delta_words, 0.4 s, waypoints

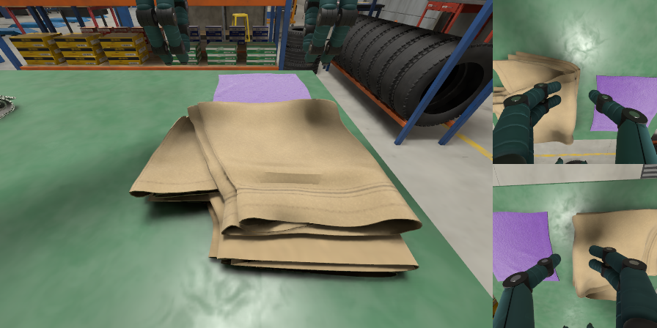R 103 65 332, -2 100 5, 2 5 -100, 42, tips 0 -30 146, 12 29 146, -12 29 146. L -101 65 330, 3 100 5, 1 -5 100, 41, tips 0 30 145, 12 -28 146, -12 -29 146. Base. Head 0 43. Camera 1039, 0 68 73, 100 0 0

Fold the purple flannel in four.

R right 0 open 1t500500500i500500500m500500500 L right 0 open 1t500500500i500500500m500500500 B500489500
